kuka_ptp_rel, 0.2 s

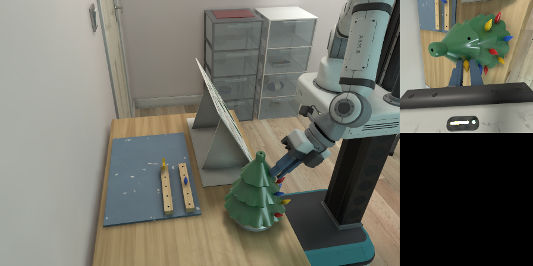R joints -60 37 111 -64 38 16, 440 403 974, 57 -13 -81, -82 -18 -55, 12. Torso joints 586. Base. Camera 732 964 1494, -14 -82 -56, -99 17 0

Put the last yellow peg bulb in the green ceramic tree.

PTP_REL {A1 -0.07, A2 0.07, A3 0.01, A4 -0.06, A5 0.01, A6 0.15}
GRIP(22.3)
